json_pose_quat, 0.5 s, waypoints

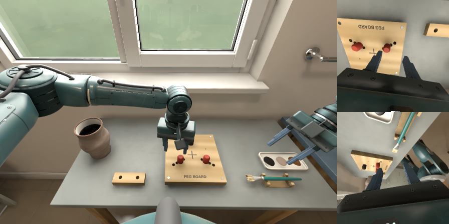R 367 -342 146, -16 58 -80, -89 -44 -15, 55. L 412 -25 99, 0 0 -100, 18 98 0, 56. Base. Head 0 40. Camera 114 0 515, 77 0 -64, 0 -100 0
{"right": {"position": [0.367, -0.342, 0.146], "rotation": [0.224, -0.818, 0.479, 0.226], "gripper": 0.055}, "left": {"position": [0.412, -0.025, 0.099], "rotation": [0.002, -0.090, -0.996, 0.001], "gripper": 0.056}, "base": [0.000, 0.000, 0.000], "head": [-0.001, 0.697]}

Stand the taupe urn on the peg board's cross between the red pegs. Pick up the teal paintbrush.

{"right": {"position": [0.356, -0.355, 0.105], "rotation": [0.267, -0.723, 0.577, 0.269], "gripper": 0.047}, "left": {"position": [0.431, 0.075, 0.160], "rotation": [0.001, -0.090, -0.996, -0.002], "gripper": 0.076}, "head": [-0.003, 0.697]}
